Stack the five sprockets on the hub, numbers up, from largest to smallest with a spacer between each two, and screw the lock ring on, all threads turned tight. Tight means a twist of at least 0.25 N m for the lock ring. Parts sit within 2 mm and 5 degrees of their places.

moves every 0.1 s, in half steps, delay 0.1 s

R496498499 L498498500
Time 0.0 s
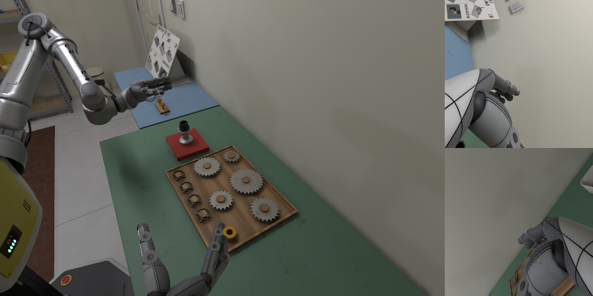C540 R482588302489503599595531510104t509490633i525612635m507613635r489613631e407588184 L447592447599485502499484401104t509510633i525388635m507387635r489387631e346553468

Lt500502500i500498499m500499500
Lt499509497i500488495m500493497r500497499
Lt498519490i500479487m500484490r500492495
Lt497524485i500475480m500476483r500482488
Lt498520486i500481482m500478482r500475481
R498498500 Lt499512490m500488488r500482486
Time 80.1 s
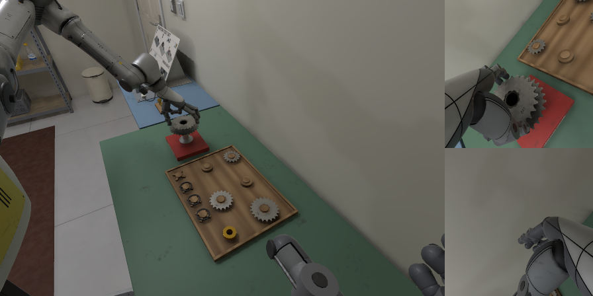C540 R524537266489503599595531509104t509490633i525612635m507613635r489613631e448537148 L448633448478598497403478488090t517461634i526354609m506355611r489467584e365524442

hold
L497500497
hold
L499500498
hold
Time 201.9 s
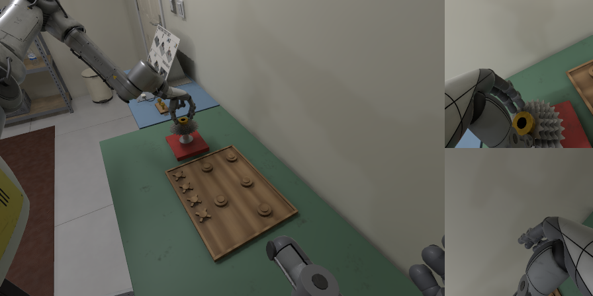C540 R524537266489503599595531509104t509490633i525612635m507613635r489613631e448537148 L459628449500600499427500432044t514479634i525419635m506419635r489456571e367529444

hold
hold
hold
hold
L500498498500504500500t500498500i500502500m500503500
L499498498500508500500t501496500i500504500m500504500
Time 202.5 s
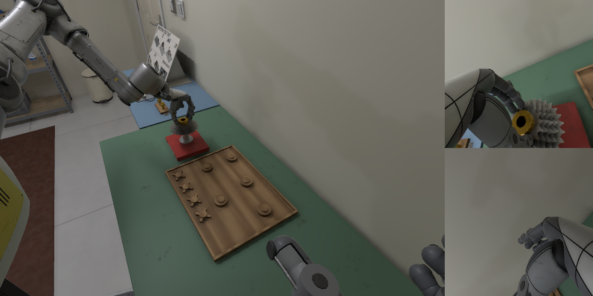C540 R524537266489503599595531509104t509490633i525612635m507613635r489613631e448537148 L459629449500600500435500424044t514479634i525419635m506419635r489456571e368531445

L498498500500508500500m500504500
L498498500500508500500t501497500i500504500m500504500
L498498500500508500500t500502500i500504500m500504500
L498498500500508500500m500504500
L498498500500508500500i500504500m500504500
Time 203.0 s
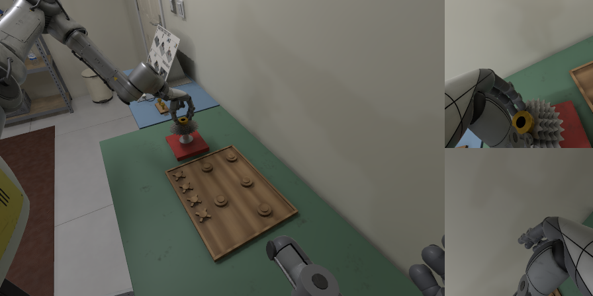C540 R524537266489503599595531509104t509490633i525612635m507613635r489613631e448537148 L459629449500600500429500429036t514478634i525425635m506425635r489456571e367530445

L498498500500516500500m501500500
L498498500500550500500i500504500
L496498499498580500500t500496500i500501500m500502499
L494498499498574500500t501485498i499505499m499508498r500500498
L496498499499552498500t502475494i499510497m499513496r500500497
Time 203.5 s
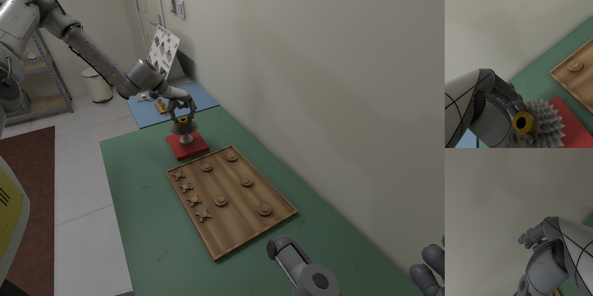C540 R524537266489503599595531510104t509490633i525612635m507613635r489613631e448537148 L459629449499600500407499462034t514478634i526428635m507426635r489456571e366526443

L498498500498538500500t502473492i498513496m500514495r500500497
L498498500500534500500t502472492i498515496m500515495r500500497
L498498500500534500500t502473492r500500497
L498498501500534500500t502473492r500500497
L497498503500532500500t502472492r500500497
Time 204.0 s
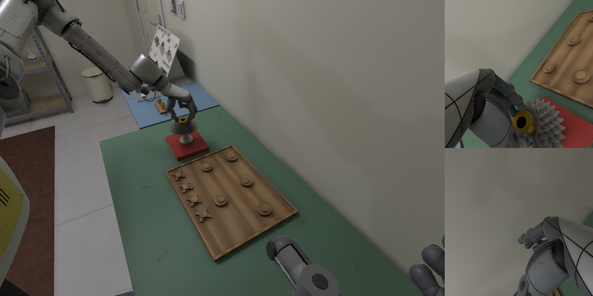C540 R524537266489503599595531509104t509490633i525612635m507613635r489613631e448537148 L459629449499600500400499496031t514476634i525429635m507428635r489456566e365524443

L497498503502530500500t502472492r500499497
L498498501502528500500t502472492r500499497
L496500501502530500500t502472492
L496500501500530502500t502472492r500499498
L498498501500530502500t502472492
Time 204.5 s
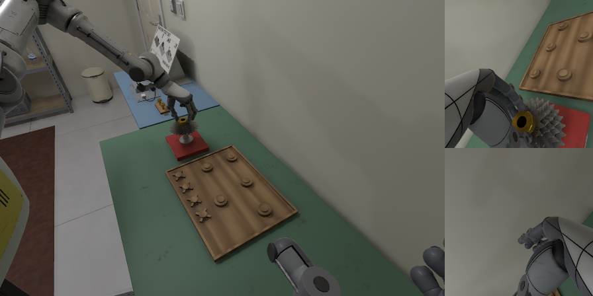C540 R524537266489503599595531509104t509490633i525612635m507613635r489613631e448537148 L459629449501600501403500522031t514475634i525429635m507428635r489455562e367524443

L498498501500530502500t502472491r500499499
L498498501500534502500t502472492r500499499
L498500501500558502500t502472492
L498498501500584502500t501473492
L498498501498600501500t501473492e557560520
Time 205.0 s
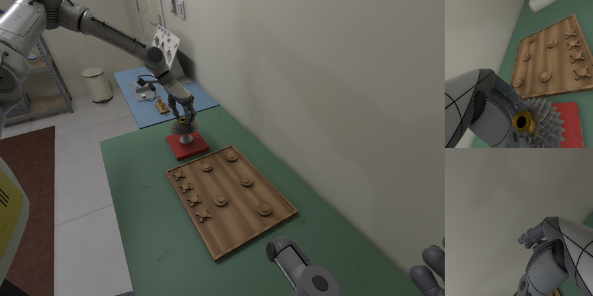C540 R524537266489503599595531509104t509490633i525612635m507613635r489613631e448537148 L458629449500600501418499558031t514475634i525429635m507428636r489454560e371528445

L499498504498608501500t501473492
L500498502500612502500t501473492
L500498502500612502500t501473492
L500498502501610502500t501473492e583554503
L500498502501610502500t501473492
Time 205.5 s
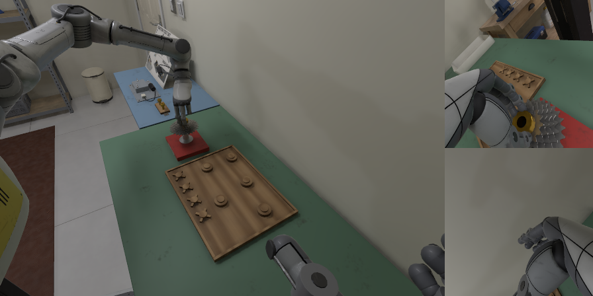C540 R524537266489503599595531509104t509490633i525612635m507613635r489613631e448537148 L458629449501600499501501600031t514475634i525428636m507427636r489454560e386543448

L501498502501610502500t501473492
L501498502501612502500t501473492m499515494
L501498502504610501500t501473492e549520493
L502498500504608501500t501474492
L502498500503576503500t500474492
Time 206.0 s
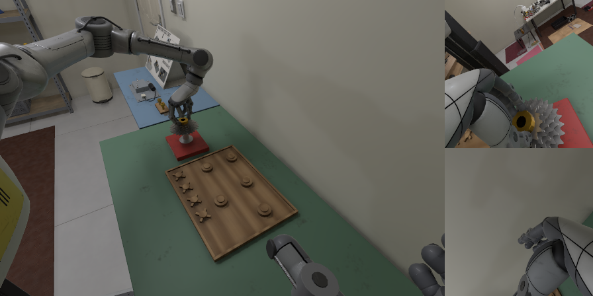C540 R524537266489503599595531510104t509490633i525612635m507613635r489613631e448537148 L458629449501600499583500556031t514475634i525428636m506427636r489454560e401551447

L502498499501534502500t500474492
L502498499502508500500t500474492
Lt500474492
Lt500478494i499513496m500514495
L502496499502496500500t500490498i500505499m500506498
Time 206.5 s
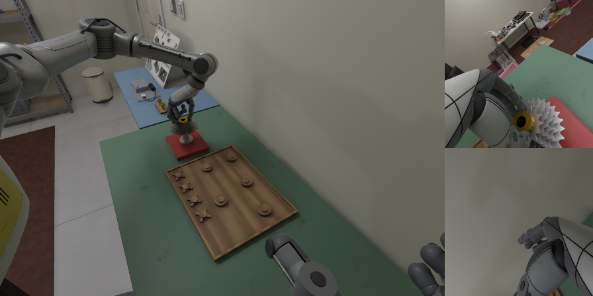C540 R523537266489503599595531510104t509490633i525612635m507613635r489613631e448537148 L458629449500600499594501534031t514475634i525428636m506427636r489454560e403552447

L502496499502494500500t500501500i499500500m499500500
L502496500502492499500i499499500m499500500
L500494500500488498500t500501500m500500499
L498496500500458500500t500501500i500500499
L498496500502420500500t500503500i500500499m501499499
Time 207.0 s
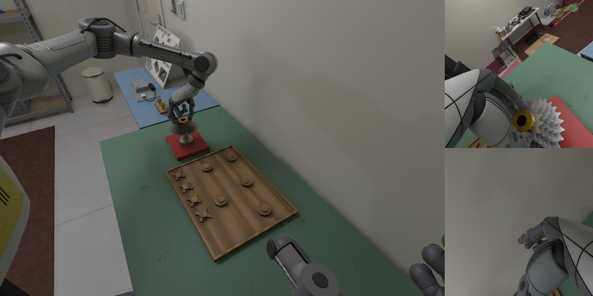C540 R524537266489503599595531509104t509490633i525612635m507613635r489613631e448537148 L459629449500600500592500539035t514476634i525425636m505424636r489454560e403552447

L498498500502394500500t499506500i500494500m500494500r500501502e470484505
L498498500500386500500t499504500i499493500m500493500r500501506
L496496501500386500500t500502500i500495500r500501506
L494494501500388500500i500499500m501499500r500501506
L494496499499388498500t500499500r500501505e426450499
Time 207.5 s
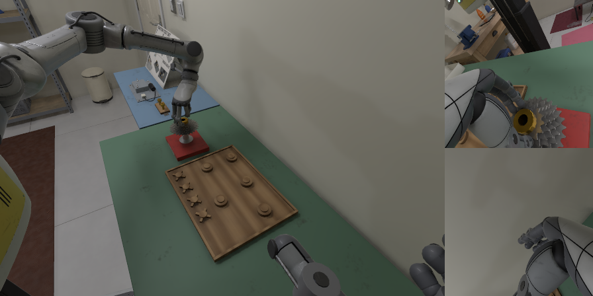C540 R524537266489503599595531509104t509490633i525612635m507613635r489613631e448537148 L459629449499600501521499598046t514480634i525418636m506418635r489455566e394548448

L497498497499386498500r500502505
L496498499500386498500m500501500r500501503
L497498497500388498500
L497496497499400498500
L497496497499412498500
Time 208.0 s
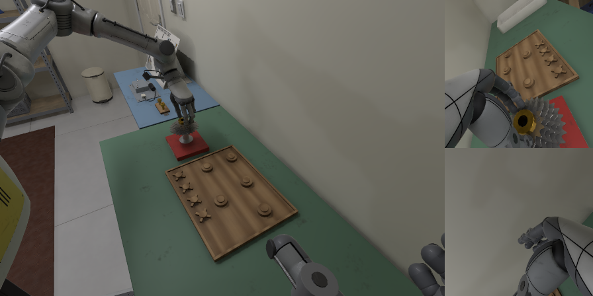C540 R524537266489503599595531510104t509490633i525612635m507613635r489613631e448537148 L459629449499600501430498571044t514480634i525419636m507419635r489457571e376533446

L496498499500422498500
L499498498500438498500
L499498496500458498500
L499498498500468498500
L496498499500470498500
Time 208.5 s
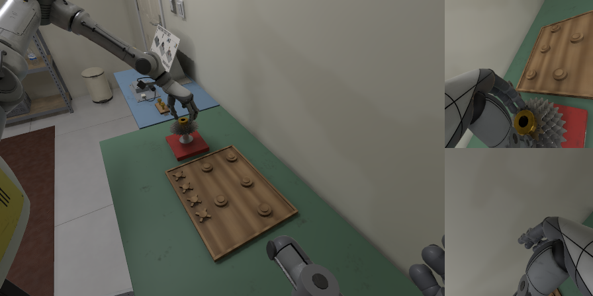C540 R524537266489503599595531510104t509490633i525612635m507613635r489613631e448537148 L459629449499600500404499527044t514480634i525419636m507419635r489457571e368524443

L499498498500470498500
L499498496500470498500
L499498496500472498500
L497500495499468498500
L497502497499456498500
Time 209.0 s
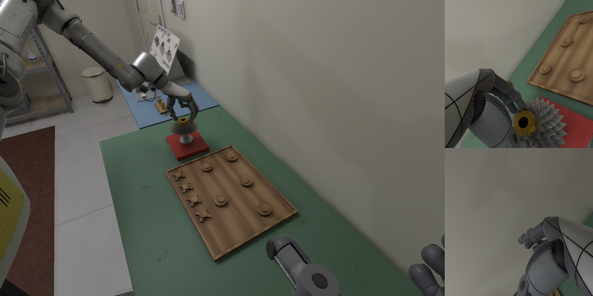C540 R524537266489503599595531510104t509490633i525612635m507613635r489613631e448537148 L459628449499600501400499498044t514480634i525419636m507419635r489457571e365523443

L499500498500446498500
L500498498500440498500
L500496498500428498500
L500498500500410500500
L499500498500420500500
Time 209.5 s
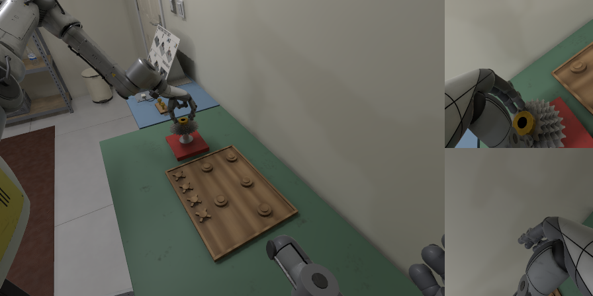C540 R524537266489503599595531509104t509490633i525612635m507613635r489613631e448537148 L459628449500600500416500446044t514480634i525419636m507419635r489457571e366525443

L497504497500454500500
hold
hold
hold
hold
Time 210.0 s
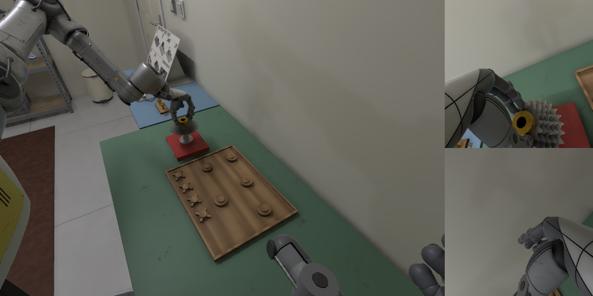C540 R524537266489503599595531510104t509490633i525612635m507613635r489613631e448537148 L459629449500600500435500424044t514480634i525419636m507419635r489457571e368531445

hold
L498500500500504500500t500497501i500504500m500504500
L498500500500508500500t501496501i500506500m500505500
L496498499500508500500t501496500i500506500m500505500
L498498500500508500500t500499500i500506500m500505500
L498498500500508500500i500506500m500505500
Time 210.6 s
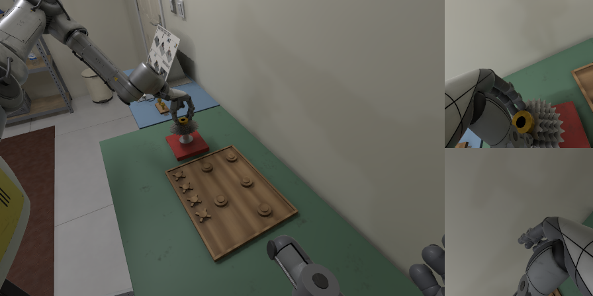C540 R524537266489503599595531509104t509490633i525612635m507613635r489613631e448537148 L459629449500600500432500427037t514477635i525424636m507424635r489457571e368530445

L498498500500508500500i500506500m500506500
L498498500500508500500t501493499i500503499m500502499
L497500497500516500500t502482496i499508497m500507497r500500498
L497500497500548500500t503471492i498512496m499511495r500500497
L499498498500580500500t503470491i498515496m499513495r500500497
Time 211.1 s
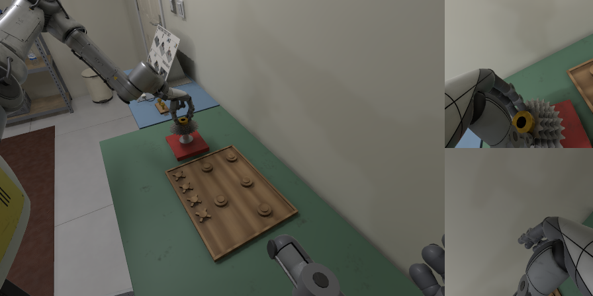C540 R524537266489503599595531509104t509490633i525612635m507613635r489613631e448537148 L459629449500600500426500433033t514476634i526427636m507427635r489457571e367529444

L497498497500576500500t502474492i498513496m500511495r500500497
L498498500499552498500t502472491i498515495m500512495r500500497
L498498500498538500500t502472491r500500497
L496498499500534500500t502472492r500500497
L498496500500534500500t502475493i499513496m500510496r500499497
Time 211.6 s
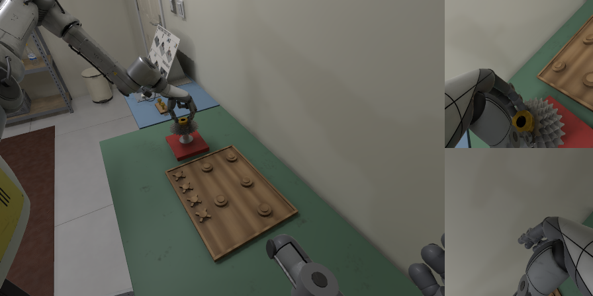C540 R524537266489503599595531509104t509490633i525612635m507613635r489613631e448537148 L459629449500600500402500481031t514475634i525428635m506428635r489456566e365524443

L498496500500532500500t501478494i499512497m500509497r500499497
L498496501500532500500t501479494i499511497
L498498501502530500500t502476493i498512497m500510497r500499498
L496498499502530500500t502473492i498514496m500511496
L496498499502528500500t502472492i498515496m499512496r500499499
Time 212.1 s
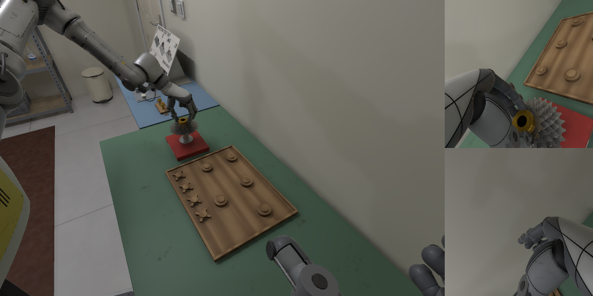C540 R524537266489503599595531509104t509490633i525612635m507613635r489613631e448537148 L459629449500600500400500507031t514475634i526427635m507428635r489455562e366524443

L496498499500530502500t502473491r499498499
L496498499500530502500t502473491
L499498498500530502500t502473492i497516495
L498498500500532502500t502473492m500512495
L498498500500554502500t502473492
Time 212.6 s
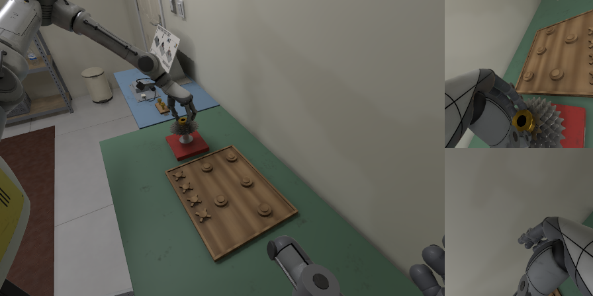C540 R524537266489503599595531509104t509490633i525612635m507613635r489613631e448537148 L458629449501600501406500534030t515474634i526427636m506428635r488453560e369525444

L498498500500582502500t501473492
L498498500500600502500t501473492e555556519
L498498500500608502500t501473491
L498498500500612502500t501473491
L498498501499610504500t501473492
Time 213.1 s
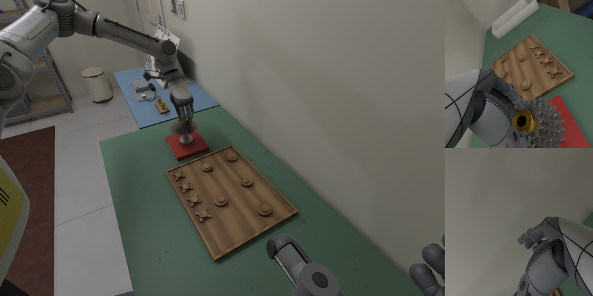C540 R524537266489503599595531509104t509490633i525612635m507613635r489613631e448537148 L459629449501600501451500587030t515474634i526427635m506428635r488453560e378536447

L498498501501610504500t501473492e583556503
L498498501501612502500t501473492
L498498501501612502500t501473492
L500498502503610503500t501473492
L500498502503610503500t501473492e555520492
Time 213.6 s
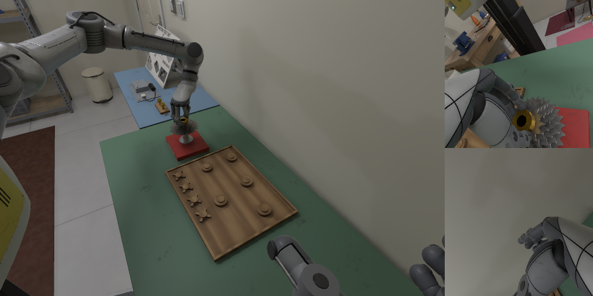C540 R524537266489503599595531509104t509490633i525612635m507613635r489613631e448537148 L458629449501600499546500589030t515474634i526427635m506427635r488453560e396548448

L500496502503610503500t501474492i498517495
L500496502503580503500t500474492
L500496500504538501500t500474492
Lt500474492
Lt500474492
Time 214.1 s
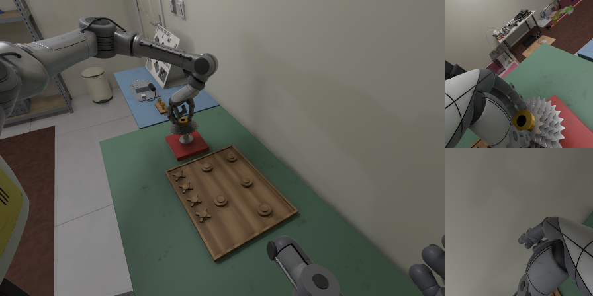C540 R524537266489503599595531510104t509490633i525612635m507613635r489613631e448537148 L458629449500600499594500534030t515474634i526426636m506427635r488453560e403551447

Lt500476493i498515496m500512496
L500496502502498500500t500489497i499507498m500505498
L500496502502494500500t500501500i499500500m500501500
L500494502502492500500i500499500m500499500
L498494501502490500500t500501500
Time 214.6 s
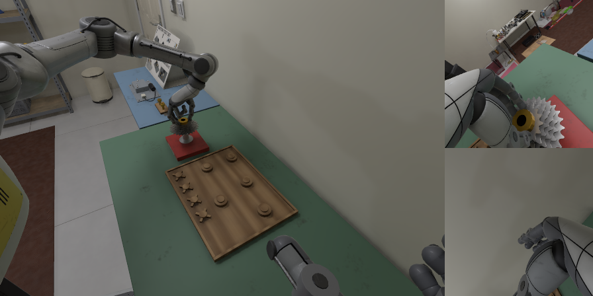C540 R524537266489503599595531509104t509490633i525612635m507613635r489613631e448537148 L459629449500600500593500536033t514475634i526425636m506425636r488453560e403551447

L498494501502462500500t500501500i500500499
L496496499500422500500t500502500i500499500m500500499
L496498499500396500500t499506500i500494500m500495499r500501502
L496498501500388500500t499505500m500494499r501503506e459480507
L496498501500386500500t500503500i499496500r501503507
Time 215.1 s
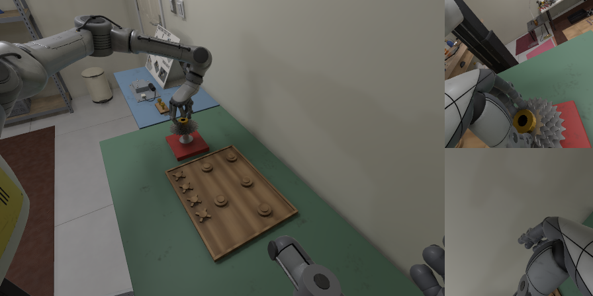C540 R524537266489503599595531509104t509490633i525612635m507613635r489613631e448537148 L459629449500600500560500580041t514479634i526421636m506422635r488454561e400550447

L496496499500386498500m501498500r501502507
L496496499500386498500i500501500m501500501r500501505
L496496499499388498500r500500504
L496496499499388498500
L497496497499388498500r500500501
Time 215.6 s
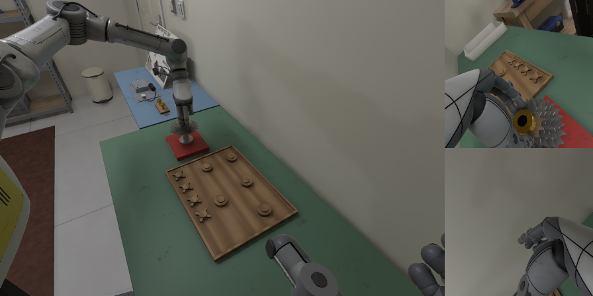C540 R524537266489503599595531510104t509490633i525612635m507613635r489613631e448537148 L459629449499600501464499593045t514480634i526419636m507419635r489456571e383540448

L497496497499398498500
L497498497500412498500
L496500499500420498500
L499498498500436498500
L499496498500456498500
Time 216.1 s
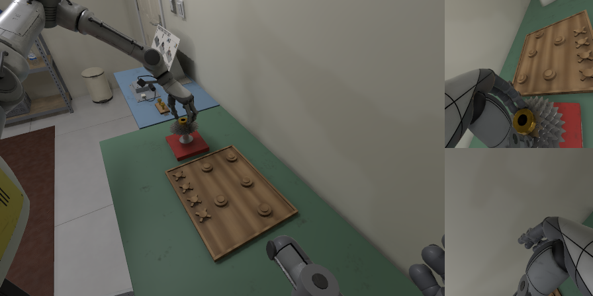C540 R524537266489503599595531510104t509490633i525612635m507613635r489613631e448537148 L458629450499600500407499537045t514480634i526419636m507419636r489457571e370526444

L499498498500468498500
L499500498500470498500
L499500498500470498500
L499496496500472498500
L497498495500472498500
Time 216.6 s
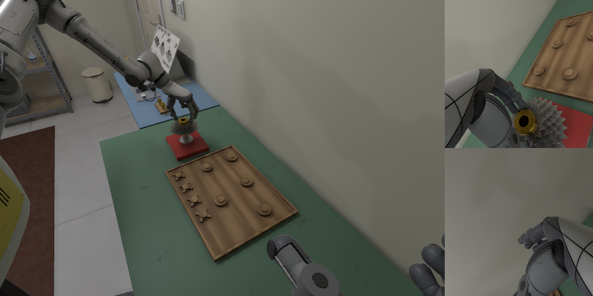C540 R524537266489503599595531510104t509490633i525612635m507613635r489613631e448537148 L459629450499600500401499511045t514480634i526419636m507419636r489457571e366523443

L497500495500470498500
L497502497499460498500
L499500498499446498500
L500498498500440498500
L500496498500432498500
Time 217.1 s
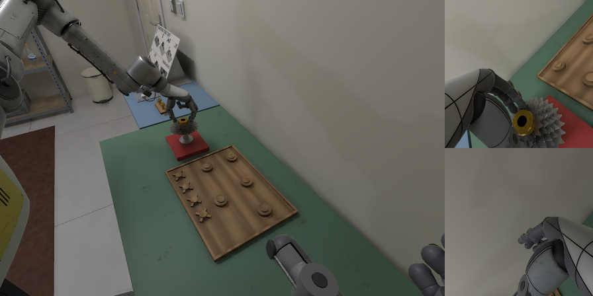C540 R524537266489503599595531509104t509490633i525612635m507613635r489613631e448537148 L458629449499600500404499472045t514480634i526419636m507419636r489457571e365524443

L500498498500414498500
L499500498500414500500
L499502498500446502500
hold
hold
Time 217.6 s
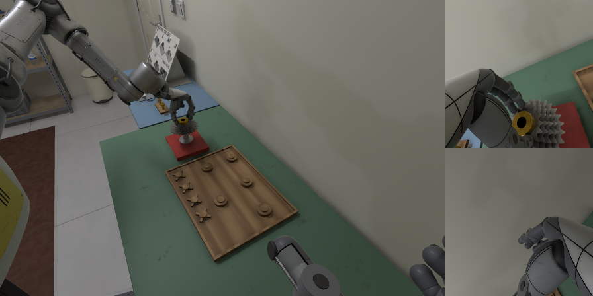C540 R524537266489503599595531509104t509490633i525612635m507613635r489613631e448537148 L459629449500600499435499424045t514480634i526419636m507419636r489457571e367531445

L496500499
hold
hold
hold
L499498498500504500500t500498501i500504500m500503500
